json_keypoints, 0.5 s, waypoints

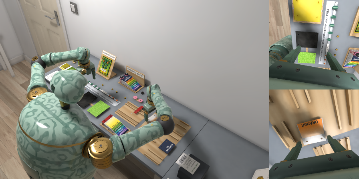R 594 -142 29, -1 -1 -100, -99 14 1, 88. L 463 306 161, 1 0 -100, 99 -16 1, 88. Base. Camera -183 -674 1096, 56 49 -67, 66 -75 0
{"right": {"points": [595.0, -140.7, 149.3, 647.3, -149.2, 28.9, 540.8, -134.3, 29.7]}, "left": {"points": [462.0, 305.8, 280.8, 515.8, 297.9, 161.1, 409.5, 314.7, 160.6]}, "base": [0.0, 0.0, 0.000]}

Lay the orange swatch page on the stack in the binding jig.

{"right": {"points": [593.7, -140.3, 140.5, 640.9, -147.5, 20.4, 546.1, -135.6, 20.5]}, "left": {"points": [461.9, 306.7, 280.9, 515.8, 298.0, 161.2, 409.5, 314.7, 160.5]}, "base": [-0.1, 0.4, -0.001]}
